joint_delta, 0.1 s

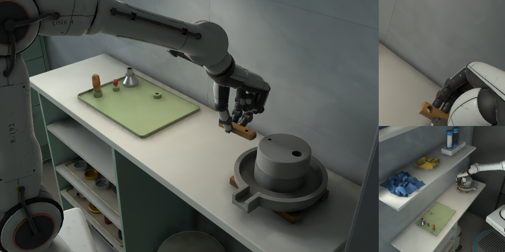R joints -14 0 116 -3 32 -17, 591 169 135, 0 -1 -100, 94 33 0, 14, tips 20 47 176, 33 82 177, 8 84 178, -14 61 80, -31 60 73. Torso joints 452. Camera 92 -653 728, 35 77 -53, 91 -42 0

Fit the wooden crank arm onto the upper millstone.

R502498504493492516486t501523492i499489496m499489495r499500499l501500500
